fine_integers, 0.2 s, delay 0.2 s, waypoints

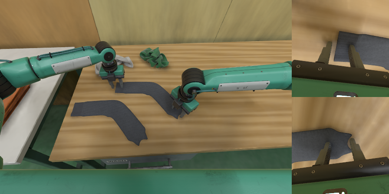R 449 -153 815, 6 3 -100, -81 -58 -6, 45. L 612 157 814, 0 -7 -100, 4 -100 7, 40. Base. Head 0 52. Camera 130 0 1334, 61 0 -79, 0 -100 0
44935,-15294,81462,-27432,14165,-564,4466,61239,15692,81400,30736,570,1,3976,0,0,0,-14,9074

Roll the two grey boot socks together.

45821,-14753,81261,-27165,14031,-766,2498,61288,14898,81182,30409,574,-11,2176,3,25,0,-30,9074
